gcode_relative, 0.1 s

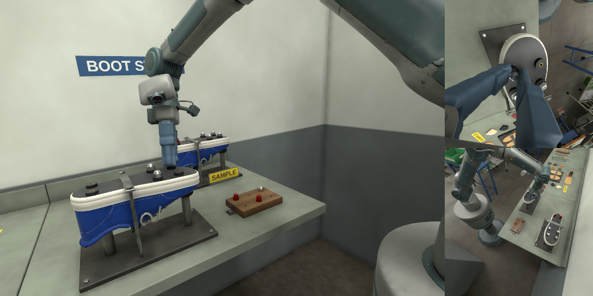R 588 173 190, -25 20 -95, -75 58 32, 15. Camera 88 420 353, 74 -63 -25, -66 -75 -7

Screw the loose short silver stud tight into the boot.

G91 G1 X1.3 Y-0.5 Z0.0 A0.0 B-0.1 C-12.6 S9.9
